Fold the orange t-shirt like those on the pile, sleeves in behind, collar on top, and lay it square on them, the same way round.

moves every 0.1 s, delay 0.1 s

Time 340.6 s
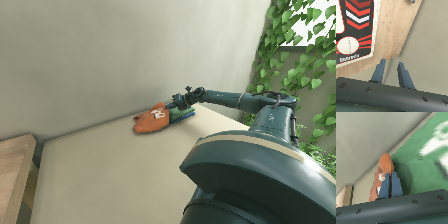C528 R499586419424551540565561546004e579546333 L372551262465561572457422545030e397522148 E444528

L517501527506502493500e493495519
L517502527505501493500
L517503527505501493500
L518502528506501493500
L518502527506501493500
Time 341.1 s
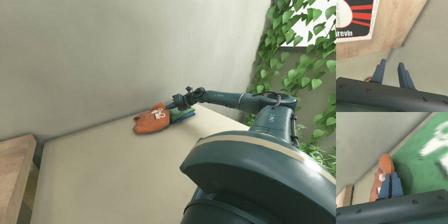C528 R499586419424551540565561545004e579546333 L382553277474557578447424538030e393519159 E444528

L518502527505501493500e495498522
L517502527505501493500e496498523
L518503527506501493500e495501523
L518502527506501492500
L518503526505501492500
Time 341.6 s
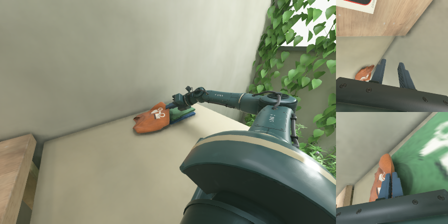C528 R499586419424551540565561546004e579546333 L391554292483551584438428531030e390519171 E444528

L518503526505502493500
L518504527504502492500
L518504527503501490500
L519505526502501490500
L519506526501502490500e501504527
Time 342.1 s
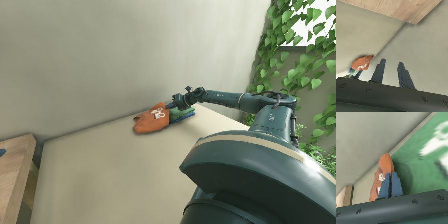C528 R499586419424551540565561546004e579546333 L401556306493547588428437528030e388523185 E444528

L519508526501502490500e501506526
L519508526502501489500e501510526
L519509525502501489500
L519510525502502490500
L519511526502502490500
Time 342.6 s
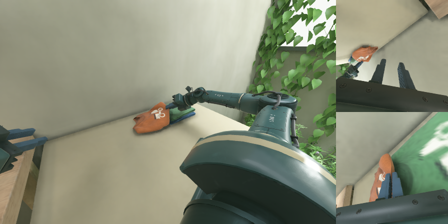C528 R499586419424551540565561546004e579546333 L412560320504545589417452528030e389527200 E444528

L519511526501501490500
L519512526501501490500
L519512526502502489500
L519513526502502489500
L520514525502501490500e510516525
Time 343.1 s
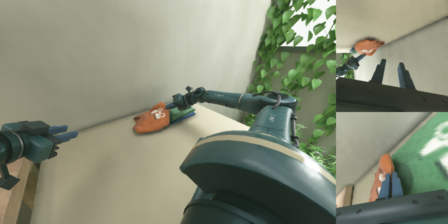C528 R499586419424551540565561546004e579546333 L422566335515541590410468530030e392536214 E444528

L520514525502501490500e512515526
L519514526501501490500e513517524
L519515526501501490500e515515524
L520515526502501489500e517514524
L519515525502501489500e517523522
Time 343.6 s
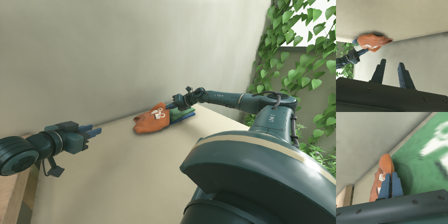C528 R499586419424551540565561546004e579546333 L434574349525535590406485531030e399545227 E444528

L517515523501501490500e518531521
L511510515501501494500e512520511
Le505506505
hold
hold
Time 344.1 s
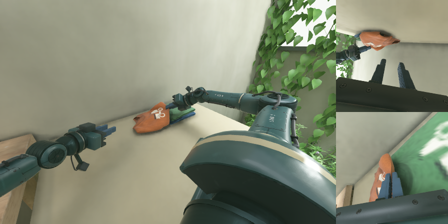C528 R499586419424551540565561546004e579546333 L441580358531529591406497533030e406555236 E444528

R500500500500500500514 L500498500
R500500500500500500518 L500495500
L500493500
R501499500500500500507 L500494500500501501500
R504497499 L500495500501502505500
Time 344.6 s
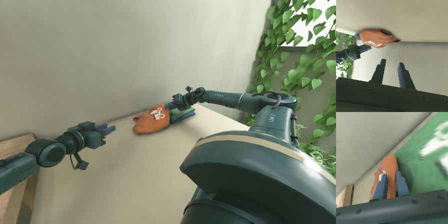C528 R499586419424551540565561546022e579546333 L441578358531529591406497533030e406554236 E444528

R509495498 L500495500501504509500
R514492496 L500494500502505511500
R517489495500500500503 L500495500502505511503
R516487494e511501489 L501495500502505511500
R514487494500500499500 L501495500502505511500
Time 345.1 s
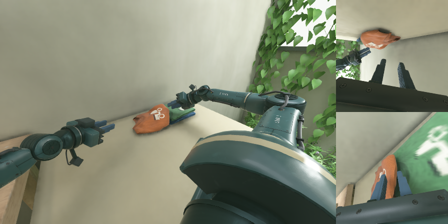C528 R504582417424551540565561546026e583545330 L441575358532532589410482539032e406554236 E444528

R510487494505500496500 L500496500502505511500
R506488493510500492503 L499495500502505511500
R503487493512500489500 L500495500501505511500
R502485492513501489500 L500495500501505511500
R500485492513501489500 L500495501502505510500
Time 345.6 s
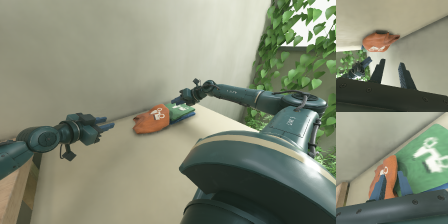C528 R509575413430554546571548552029e587542324 L441573358534535587420462547033e406554237 E444528

R499485491513501489500 L500495501502505510500
R498485491512500490500 L500496501502505511500
R497486490512500490504e502484492 L500495500502505511503
R496487491513501489500e502485492 L500495500502505511500
R495488490513500489500 L500495501502505511500
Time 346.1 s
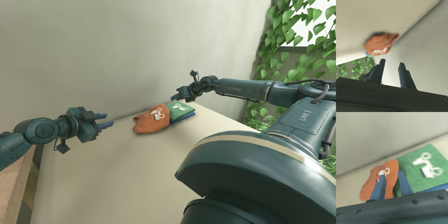C528 R509567409442554561579519558032e590533319 L441570358535539585434446552033e408553238 E444528

R496490491512500490500 L500495501502504511500
R496492491512500490500 L500495501502504511500
R496494491510500489500 L500496501502505511500
R495495491507499488503 L500496501502505511500e502491503
R495497491505499488500 L500495501502505511500
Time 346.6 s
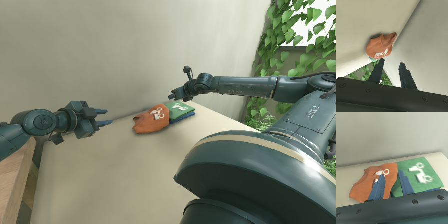C528 R507562404454550573580490558033e590529317 L441567359534543583452432555036e409550239 E444528

R495497490505499489500 L500495501502505511500
R494497490505499489500 L500496501501505511500
R493497490505499488500 L499496501501505511503
R493498490505499488500 L499495502502505511500
R492498489505499489500 L500496502502505511500
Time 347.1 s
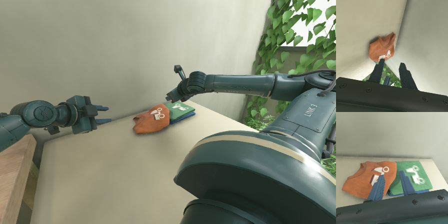C528 R504560399464553577574467558036e588527319 L441565359533548582473422556039e410547240 E444528

R492498489506499489503 L500495501502505510500
R492498489506499488500 L499495501502505510500
R491498489505499488500 L499495502502505511500
R490499489505499488500 L500496502502505511500
R490499489505499489500 L500496502502505511500
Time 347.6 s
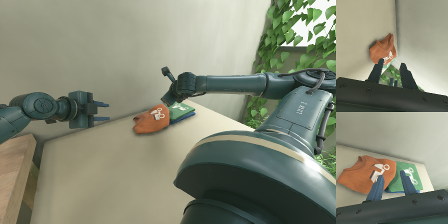C528 R499559393474552582564446555039e585528324 L441562360531551580495416555039e412544242 E444528

R490499490505499490500 L499497502502504510500
R494499494503499493500 L500498501501503506500
L500499500500501502500
hold
hold
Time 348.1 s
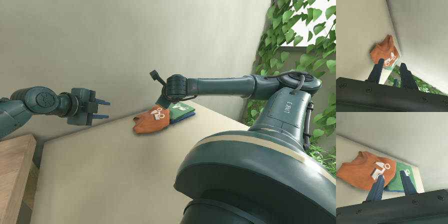C528 R496559389480550584553433552039e580530330 L441561361529553580510415553039e414543243 E444528

hold
R499500500 L499500500
R498500500 L498500499 B500500499
R497501500 L497500499500499500500 B500500498
R496500500500499500500 L497500499 B500500497
R495500500 L497500498 B500500496
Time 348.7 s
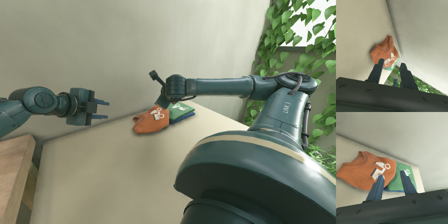C528 R495559389480550584553434552039e580531331 L440561360528553580509415553039e413543243 E444528

R495500499500499500500 L496500497500499500500 B500500495
R494500499500499500500 L495500497 B500500495
R493500499500499500500 L494500497500499500500 B500500494
R492500500500498500500 L493501497500499500500 B500500493
R490500500 L492501497500498500500 B500500492
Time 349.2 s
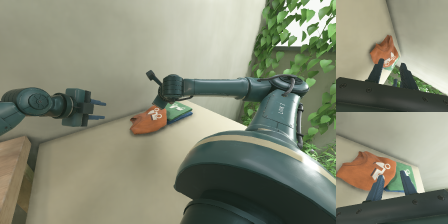C528 R491559388478550584552434553039e578533333 L437561359527553581508415553039e411543241 E444528

R489500499500498500500 L492500496500498500500e495495496 B500500491
R489501498500498500500 L492500495500498500500 B500500491
R489500498500498500500 L491499495500498500500 B500500490
R487500499500498500500 L490499494500498500500 B500500489
R487500499500498500500 L489500494500498500500 B500500488
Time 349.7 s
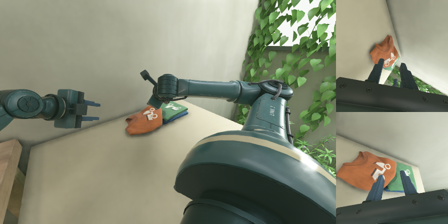C528 R485558388475550583550434556039e573539338 L432561356524553582506415553039e408541237 E444528

R486500498501498501500 L488500494500497500500 B500500488
R485499497501497500500 L488500493500497500500 B500500487
R484499497500497500500 L487500492500498500500 B500500486
R483500498500497500500 L486500492500497500500 B500500485
R482500497500497500500 L486500492500497500500 B500500485
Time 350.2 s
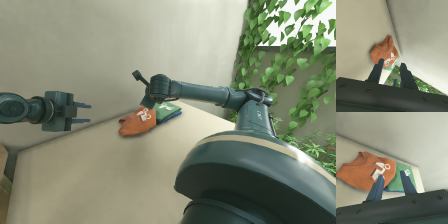C528 R477558387471550582547433558039e567546343 L425561353520553583504415553039e404541233 E444528

R482500496500497500500 L486500491500497500500 B500500484
R482500496500497501500 L485501490500497500500 B500500483
R481500496500497501500 L485500490500496500500e492493489 B500500483
R480500496500497500500 L485500489499496500500 B500500482
R479500495500496500500e476519506 L484500488499497500500 B500500482
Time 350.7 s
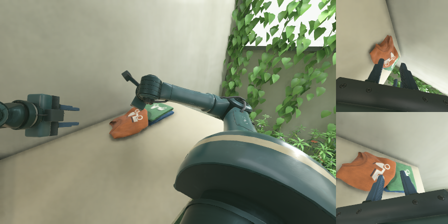C528 R467559385466550580544434560039e557555348 L418561348514553584500415553039e400539227 E444528

R479500494500496500500 L484500488500497500500 B500500481
R478500494500496500500 L484500488500496500500 B500500480
R478500493501496500500 L483500487500496500500 B500500480
R477500492500496500500 L483500486500496500500 B500500480
R477500492500496500500 L482500485500496500500 B500500479
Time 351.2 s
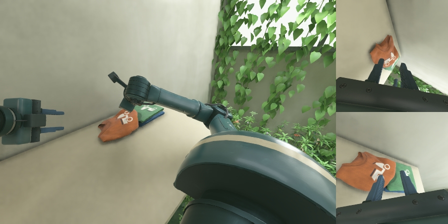C528 R455559381460550577539434564039e544564350 L408561341509553584496416553039e395538220 E444528

R476500492500496500500 L483500485500496500500 B500500478
R476500491500496500500 L483500485500495500500 B500500478
R476500490500495500500 L483500484500495500500e494493484 B500500478
R476500490500495501500 L483500483500496500500 B500500477
R475500490500495501500 L483499483500496500500 B500500476
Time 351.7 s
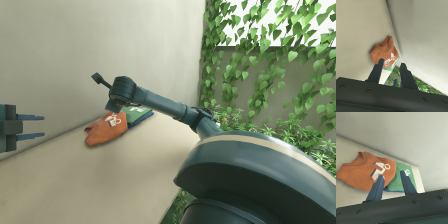C528 R442559377454550573534434567039e531568352 L399561332501553585492415553039e391536211 E444528

R475500489500495500500 L482500482500495500500 B500500476
R475500488500495500500 L482500481500495500500 B500500477
R475499487500495500500 L483500481500495500500 B500500476
R475500487500495500500 L483500481500495500500 B500500476
R475500486500495500500 L483501481499495500500 B500500475
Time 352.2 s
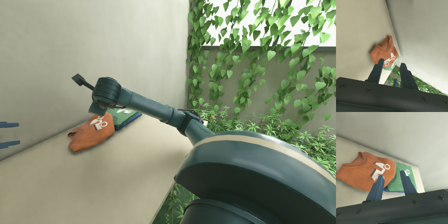C528 R428558371448550569528434570039e519570351 L390561322493553585487415552039e388536201 E444528

R475500485500495500500 L483500480499495500500e497495481 B500500475
R475500485500495500500 L484500479500495500500 B500500475
R476500485500495500500 L484500478500495500500 B500500475
R475500484500495501500 L485501478500495500500 B500500475
R475500483500495501500 L485500478500495500500 B500500475
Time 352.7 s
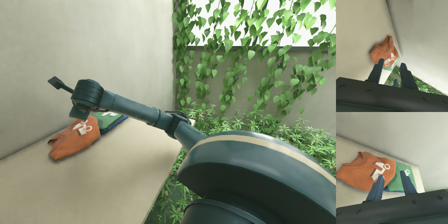C528 R413559362441550563520434572039e506571348 L380561310485553583482416550039e385535189 E444528

R476500483500495500500 L485500478500495500500 B500500474
R477500482501495500500 L485500477500495500500 B500500474
R477500482500495500500 L486500477500495500500 B500500474
R477500481500494500500 L486500477500495500500e501499480 B500500475
R477500481500494500500 L487500477500495500500e502497479 B500500475
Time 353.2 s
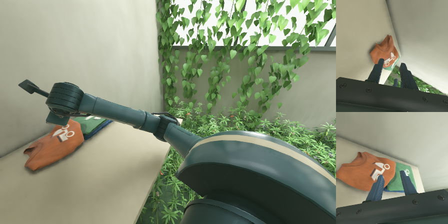C528 R401559354436550558514434574039e497571345 L373561299478553582478415548039e385536179 E444528

R478500481500495500500 L488500476500495500500 B500500475
R478500480500495500500 L488500476500495500500 B500500474
R478500480500495500500 L488500476500495500500 B500500475
R479499480500495501500 L489500476500495500500 B500500475
R480499479500495501500 L489500476500495500500 B500500475
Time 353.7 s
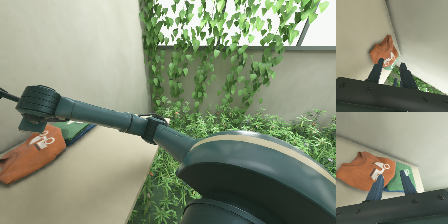C528 R389559343430550551507434574039e487570340 L366561286470553580473415546039e387536167 E444528

R481500479500495500500 L490500476499495500500 B500500475
R481500480500495500500 L491500476499495500500 B500500476
R481500479500495500500 L491500476500495500500 B500500476
R482500478500495500500 L491500476500495500500 B500500476
R483500479500495500500 L492500477500496500500 B500500476
